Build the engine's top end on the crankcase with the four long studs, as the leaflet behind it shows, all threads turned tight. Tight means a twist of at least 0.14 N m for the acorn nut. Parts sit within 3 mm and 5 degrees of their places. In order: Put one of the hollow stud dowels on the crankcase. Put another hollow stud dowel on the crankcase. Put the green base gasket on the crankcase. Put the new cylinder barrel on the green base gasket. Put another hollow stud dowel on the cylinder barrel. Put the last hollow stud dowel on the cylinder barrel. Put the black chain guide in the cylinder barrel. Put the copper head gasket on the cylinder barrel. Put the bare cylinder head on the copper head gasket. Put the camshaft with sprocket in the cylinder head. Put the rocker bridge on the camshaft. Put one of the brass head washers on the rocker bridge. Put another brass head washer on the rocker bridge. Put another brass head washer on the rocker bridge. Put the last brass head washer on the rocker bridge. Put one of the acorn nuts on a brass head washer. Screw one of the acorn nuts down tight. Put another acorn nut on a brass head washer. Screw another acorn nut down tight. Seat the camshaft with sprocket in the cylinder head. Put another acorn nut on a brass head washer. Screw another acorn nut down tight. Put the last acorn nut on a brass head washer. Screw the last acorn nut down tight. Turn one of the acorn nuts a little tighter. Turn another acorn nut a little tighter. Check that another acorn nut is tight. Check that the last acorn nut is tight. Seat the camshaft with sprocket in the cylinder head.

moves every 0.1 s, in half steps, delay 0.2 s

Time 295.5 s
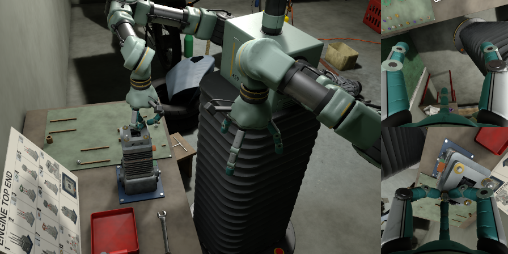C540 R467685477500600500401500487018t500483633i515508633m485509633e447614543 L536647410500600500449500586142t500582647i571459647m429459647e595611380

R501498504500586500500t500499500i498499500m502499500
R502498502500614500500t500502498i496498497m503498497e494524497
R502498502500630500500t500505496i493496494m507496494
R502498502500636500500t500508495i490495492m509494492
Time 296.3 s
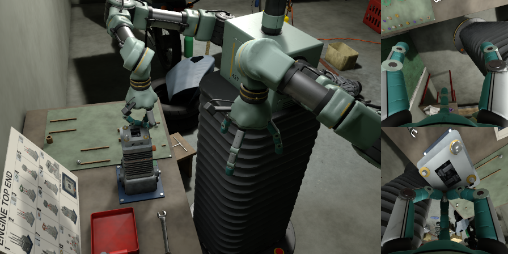C540 R467685477500600500447500585008t500488632i510506632m490506632e445620543 L536647410500600500449500586142t500582647i571459647m429459647e595611380

R499496504500638500500
R502496502500638502500
R502496502500638502500
R502496502500636500500
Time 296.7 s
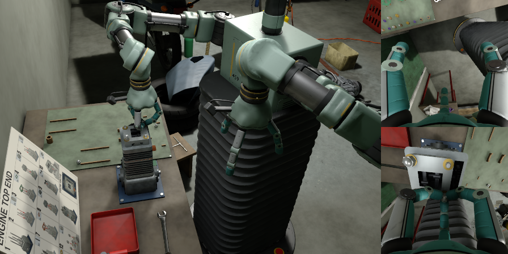C540 R467685477500600500530500596008t500488632i510506632m489506632e444625543 L536647410500600500448500586142t500582647i571459647m429459647e595611380

R499496504500636500500
R499496504500636500500
R501498504500636500500e500538492
R501496504500636500500
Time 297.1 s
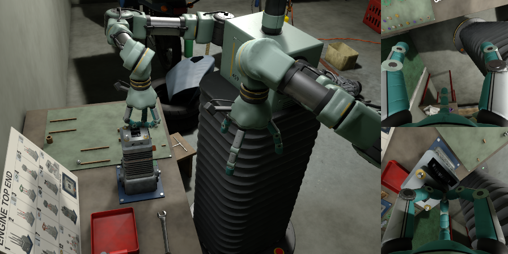C540 R467685477500600500592500540008t500488632i510506632m489506632e444631543 L536647410500600500449500586142t500582647i571459647m429459647e595611380

R501496504500636500500
R501496504500636500500i492494493
R501496504500638500500
R501498504500638500500e505544487
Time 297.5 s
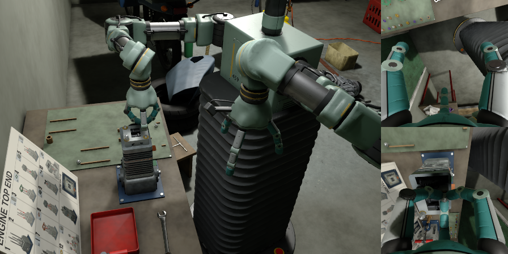C540 R467685477500600500590500457008t500488632i510507632m489506632e443637542 L536647410500600500448500586142t500582647i571459647m429459647e595611380

R501498504500636500500
R501496504500632500500
R501498504500616500500
R501496504500592500500
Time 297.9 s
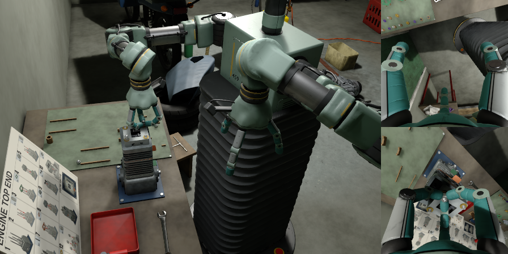C540 R467685477500600500525500403008t500488632i510506632m489506632e444645540 L536646410500600500449500586142t500582647i571459647m429459647e595610380

R501496504500556500500
hold
hold
hold
